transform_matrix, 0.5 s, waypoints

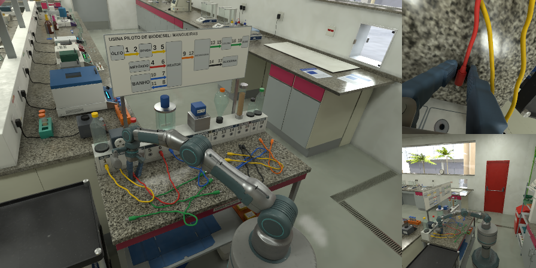R 594 496 13, -13 13 -98, -31 94 17, 26. Base. Camera -462 527 962, 78 -30 -55, -34 -94 4
matrix: -0.943 -0.307 -0.130 0.594 -0.323 0.937 0.133 0.496 0.081 0.167 -0.983 0.013; gripper: 0.026
base: 0.000 0.000 0.000

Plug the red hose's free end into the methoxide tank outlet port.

matrix: -0.942 -0.307 -0.132 0.594 -0.324 0.936 0.136 0.496 0.082 0.171 -0.982 0.011; gripper: 0.000
